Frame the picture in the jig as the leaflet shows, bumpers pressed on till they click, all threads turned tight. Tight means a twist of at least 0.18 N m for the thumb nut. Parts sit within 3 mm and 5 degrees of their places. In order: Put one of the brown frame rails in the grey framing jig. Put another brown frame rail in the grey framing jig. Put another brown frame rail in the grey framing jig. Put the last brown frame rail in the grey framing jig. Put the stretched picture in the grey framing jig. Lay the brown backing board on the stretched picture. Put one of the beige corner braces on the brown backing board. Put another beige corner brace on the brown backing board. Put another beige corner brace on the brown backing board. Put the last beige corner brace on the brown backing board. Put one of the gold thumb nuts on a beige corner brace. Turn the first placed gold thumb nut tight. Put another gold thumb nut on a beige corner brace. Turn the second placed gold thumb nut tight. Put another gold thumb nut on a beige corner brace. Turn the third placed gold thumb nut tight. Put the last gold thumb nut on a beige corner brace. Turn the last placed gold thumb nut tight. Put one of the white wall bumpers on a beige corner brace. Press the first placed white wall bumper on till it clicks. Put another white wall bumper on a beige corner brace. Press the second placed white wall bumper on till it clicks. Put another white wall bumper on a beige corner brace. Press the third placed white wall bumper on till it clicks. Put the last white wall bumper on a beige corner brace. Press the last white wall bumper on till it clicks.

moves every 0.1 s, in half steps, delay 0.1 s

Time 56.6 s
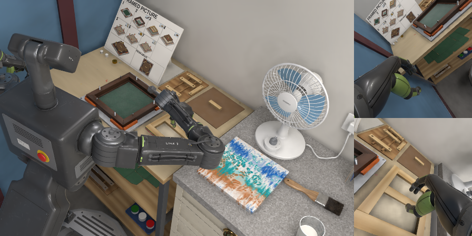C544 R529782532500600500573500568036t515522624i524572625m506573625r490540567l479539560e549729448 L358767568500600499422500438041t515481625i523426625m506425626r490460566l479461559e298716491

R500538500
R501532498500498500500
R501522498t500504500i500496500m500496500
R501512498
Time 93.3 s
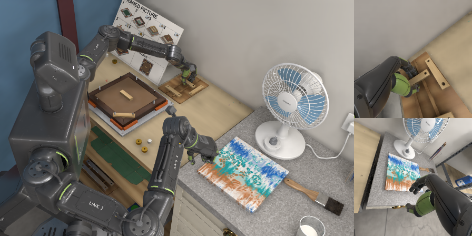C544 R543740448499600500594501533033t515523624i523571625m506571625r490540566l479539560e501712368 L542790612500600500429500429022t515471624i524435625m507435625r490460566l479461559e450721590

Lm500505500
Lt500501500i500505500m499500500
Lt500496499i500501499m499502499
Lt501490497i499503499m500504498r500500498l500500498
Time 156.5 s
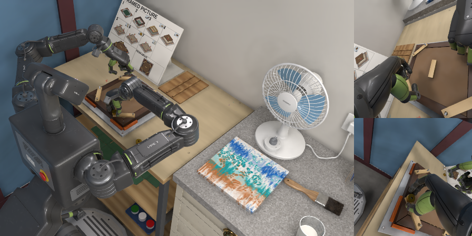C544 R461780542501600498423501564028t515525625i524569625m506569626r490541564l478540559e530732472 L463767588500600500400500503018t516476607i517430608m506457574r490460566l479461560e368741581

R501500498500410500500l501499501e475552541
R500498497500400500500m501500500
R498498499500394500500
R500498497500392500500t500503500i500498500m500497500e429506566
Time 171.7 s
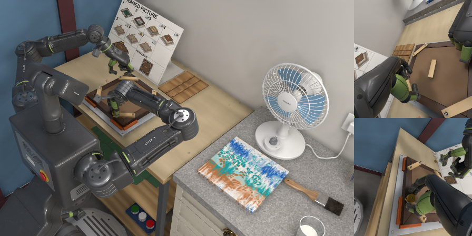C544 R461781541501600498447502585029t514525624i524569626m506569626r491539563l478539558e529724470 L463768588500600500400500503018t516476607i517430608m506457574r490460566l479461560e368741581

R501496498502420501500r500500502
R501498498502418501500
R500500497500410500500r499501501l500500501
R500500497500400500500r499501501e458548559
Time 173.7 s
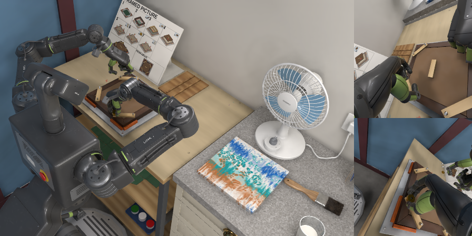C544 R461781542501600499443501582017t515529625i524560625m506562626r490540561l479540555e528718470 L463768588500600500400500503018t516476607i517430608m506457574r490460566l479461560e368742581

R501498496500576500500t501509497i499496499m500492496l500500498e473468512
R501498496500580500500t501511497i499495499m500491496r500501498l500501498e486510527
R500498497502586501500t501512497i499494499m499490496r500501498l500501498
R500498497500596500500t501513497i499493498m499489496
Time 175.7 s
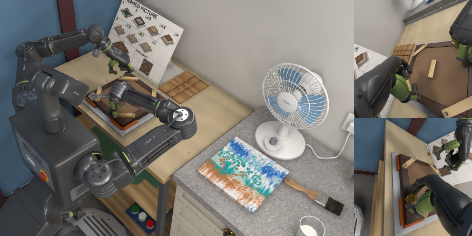C544 R461781541501600498463502593029t515525624i524568625m506569625r490541565l478540559e529725471 L463768588500600500400500503018t516476607i517430608m506457574r490460566l479461560e368742581

R501498498500418503500e512542497
R500498500500420503500
R501498498500420500500
R500498497501414498500
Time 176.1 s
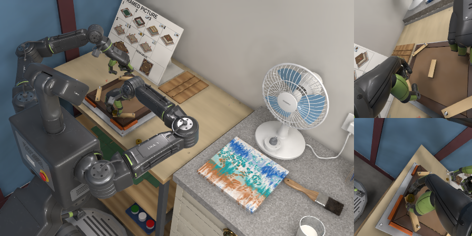C544 R461781542500600498417501555028t515525624i524568625m506569625r490541566l478540559e530735473 L463768588500600500400500503018t516476607i517430608m506457574r490460566l479461560e368742581

R500498497500404500500e463546553
R500498497500394500500
R498498499502392501500e432514569 Le498498499
R500502497500402500500t500505500i500495500m500496500e429486564
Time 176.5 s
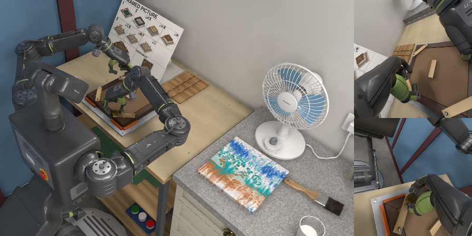C544 R461780542500600499400500493028t515525624i524568625m506569625r490541566l478540559e524742482 L463768588500600500400500503018t516476607i517430608m506457574r490460566l479461560e368740581

R500498497501422498500e440468547 Le503508500
R500496497501458498500t500502500i500495500m500496500
R501498496501508498500t500499500i500495500m500496500
R502498497501552498500i500495500m500496500
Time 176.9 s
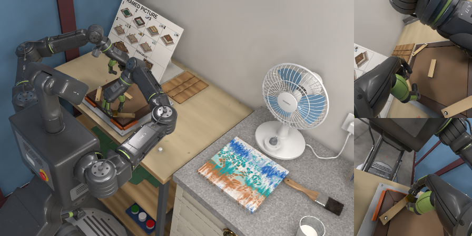C544 R461780542500600499413499451022t515527625i524563626m506564625r490541566l478540559e513739491 L463768588500600500400500503018t516476607i517430608m506457574r490460566l479461560e368742581

R502500497501584498500i500494500m500496501
R501498498500602500500i500500499m500495500
R501498498500610500500t500506499i499497499m500499499e559466432
R501500498500604500500t501511497i499496498m499496497r500500498l501500498 L498498499
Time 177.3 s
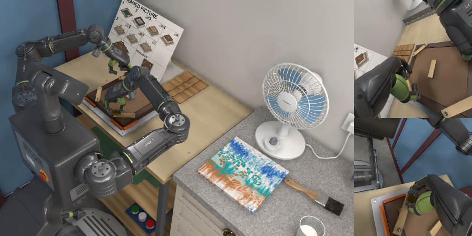C544 R461781542501600499403501522020t515526625i524560625m507561626r490541566l478540559e526736478 L463768588500600500400500503018t516476607i517430608m506457574r490460566l479461560e368742581

R501498498502594501500t502515496i499492498m499495497r500500497e524430450
R500496497502584501500l501501497
R500496497503576500500t502511498r500500497
R500496497503572500500r500500497l500500498
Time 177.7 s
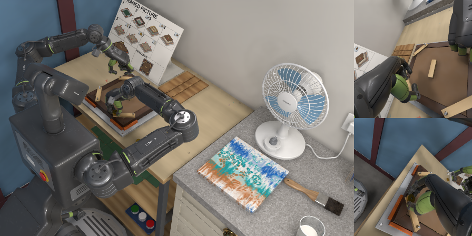C544 R461781542500600498431501572017t514528624i525560626m506562625r490541563l479540556e529724471 L463767588500600500400500503018t516476607i517430608m506457574r490460566l479461560e368742581

R500498497500570500500l500500498
R500498497500574500500t502508498i498494498m500496498r500500497l500500498e473466512
R501498496500580500500t502509498l500501498e484510526
R501498496500586500500t503511497i498493497m500494498r500501497l500501498
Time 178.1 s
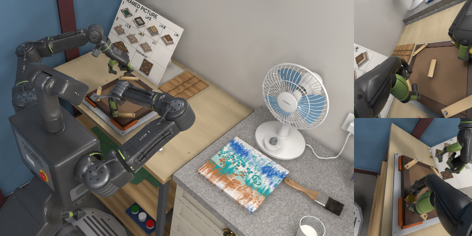C544 R461781542501600499478501597018t514528624i524560626m506562625r490541559l479540554e524711470 L463768588500600500400500503018t516476607i517430608m506457574r490460566l479461560e368742581

R500498497500596500500t503512497i498491497l500501498
R498498496500600500500l500501498
R498496496500586500500t502511497r499501499e440490550
R500496497498562499500e461514543
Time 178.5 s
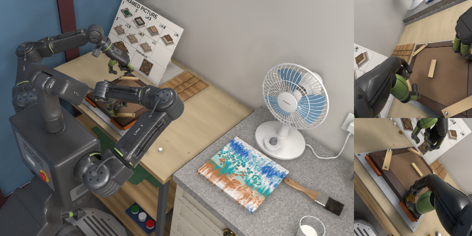C544 R462781542500600499551501586017t515529624i524560626m506562625r490542557l478542551e511709482 L463767588500600500400500503018t516476607i517430608m506457574r490460566l479461560e368742581

R501498496498536499500
hold
Rt502510498i498492497m500495498r500501499
Rt502508498m500496498
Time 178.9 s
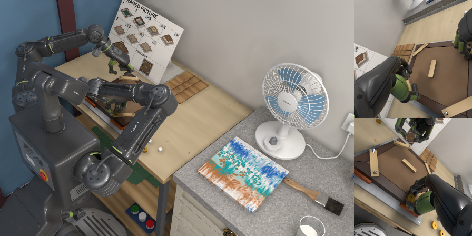C544 R462781542501600499563500577018t515528624i524560626m506562625r490543556l478542551e509710485 L463768588500600500400500503018t516476607i517430608m506457574r490460566l479461560e368742581

R498496496500498500500t501507498i499494498m500497498
R498496496500488500500t500503500i500498500m500499500e516520500
R500496497500476500500t500499500i500501500m500501500r500499501e532536495
R501496496500462500500t500497500i500503500m500503500
R500498497500450500500t500495500i500505500m500505500
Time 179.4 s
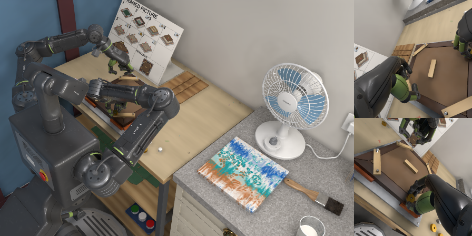C544 R462781542501600499553501585020t515527625i525562626m506563626r490542556l478542551e515715483 L463768588500600500400500503018t516476607i517430608m506457574r490460566l479461560e368742581

R498498496500428500500t500496500m500504500
R500500497499408502500t500499500i500505500m500503500r500500501l500499501
R502498497500406500500t500501500r500499504
R501498498502410501500i499502500l501498505e543534462
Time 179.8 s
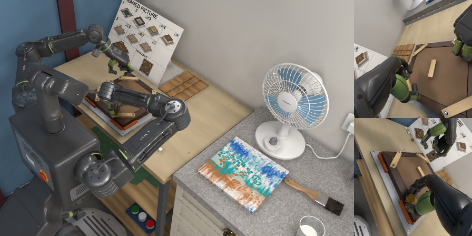C544 R461781542501600498508502600029t515524624i525567626m506568626r490542557l478542551e523720476 L463767588500600500400500503018t516476607i517430608m506457574r490460566l479461560e368742581

R500498497500414503500t500501500r500499507l500499503
R501498498500418503500l501499505
R501498498502420501500r500500504l500499504
R501498498502420501500l501499504e499544514
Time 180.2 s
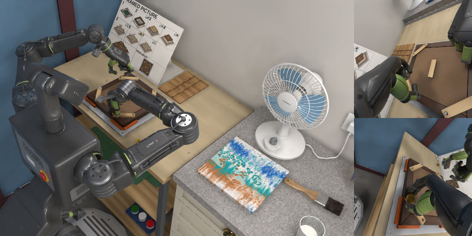C544 R461781542500600499440501580029t515525624i524569626m506568626r490540565l479540557e531731471 L463768588500600500400500503018t516476607i517430608m506457574r490460566l479461560e368742581

R500498497500420500500r500500501l500500502
R498498499500414500500
R500498497500406500500
R501500498500398500500
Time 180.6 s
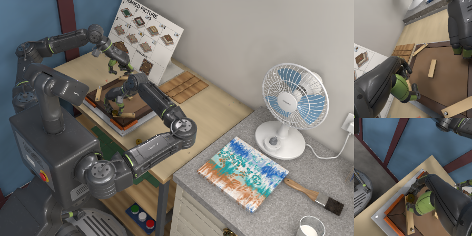C544 R461780542500600499404501529029t515525624i524569626m506568626r490540566l478539559e526741479 L463767588500600500400500503018t516476607i517430608m506457574r490460566l479461560e368742581

R501500498500394500500e432514566
R500498497500404500500t500505500i500493500m500495500e430480562
R500496497501426498500e442466544
R500498497501452498500t500505500i500492499m500494500
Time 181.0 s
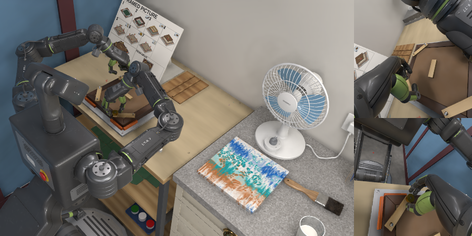C544 R461780542499600499406499465026t515526624i524567626m506567626r490540566l478539560e516742489 L463768588500600500400500503018t516476607i517430608m506457574r490460566l479461560e368741581

R500500497500478500500t500500499i500497500m500494500
R500496497501504498500m500494500
R501498498501530498500t500507499i499496499m500498499e522494485
R501498498501556498500t501520495i498490497m500493496r500500498l501500498
